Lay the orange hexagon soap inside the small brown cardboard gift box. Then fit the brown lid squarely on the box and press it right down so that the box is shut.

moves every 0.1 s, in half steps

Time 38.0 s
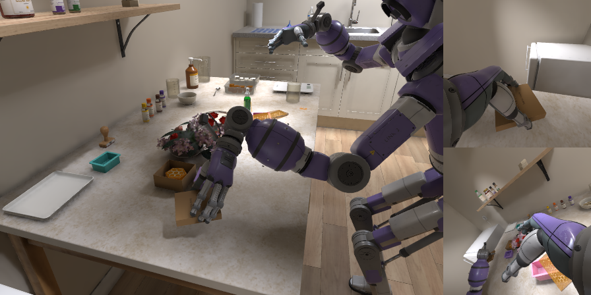C528 R556549529478534409403505525096t515488623i521606624m504606625r487607622e646577594 L482611395444580481485513598089t517505625i521407628m504395625r488395622e573604409

L475462589500532500500e485492524
L474478595500532502500e486496528
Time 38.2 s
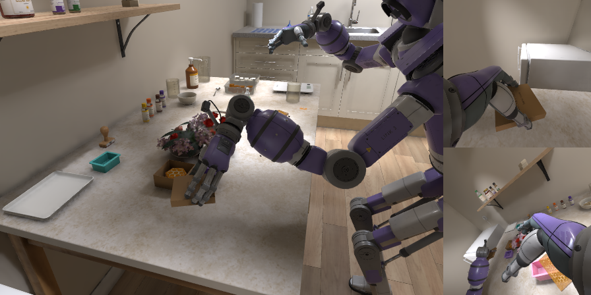C528 R556549529478534409403504525096t515488623i521606624m504606625r487607622e646576594 L480607404442581488497513599089t517505625i521406628m504395625r488395622e572603411

L470492597500534502500
L470502595502534502500t497489502m501508501
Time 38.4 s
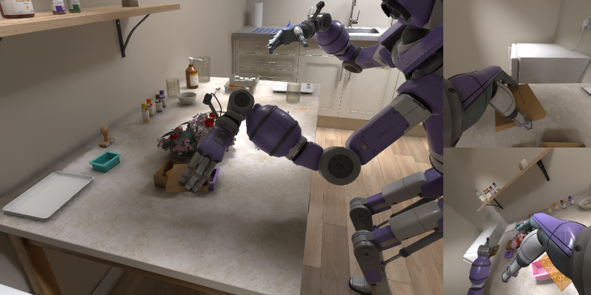C528 R556549529478534409403505525096t515488623i521606624m504606625r487607622e646577594 L476606415440580495509513599089t517505625i521406628m504395625r488395622e570602415

L468514596502532502500
L465522590500528502500
